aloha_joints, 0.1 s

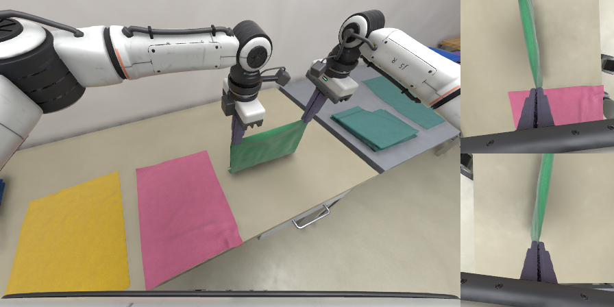R joints 82 35 -68 69 -104 95 -82, 608 -260 1012, 13 5 -99, 91 38 14, 2. L joints 99 4 -96 76 92 -87 4, 505 -18 1012, 13 6 -99, -92 -38 -14, 3. Torso joints 409. Base. Head 0 50. Camera 147 0 1373, 64 0 -77, 0 -100 0
[1.736, 0.075, -1.683, 1.333, 1.614, -1.527, 0.071, 0.02, 1.431, 0.618, -1.193, 1.196, -1.809, 1.661, -1.436, 0.02, 0.409, 0.000, 0.000, 0.000, 0.001, 0.874]

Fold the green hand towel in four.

[1.736, 0.075, -1.683, 1.333, 1.614, -1.527, 0.071, 0.03, 1.431, 0.618, -1.193, 1.196, -1.810, 1.660, -1.436, 0.01, 0.409, 0.000, 0.000, 0.000, 0.001, 0.873]
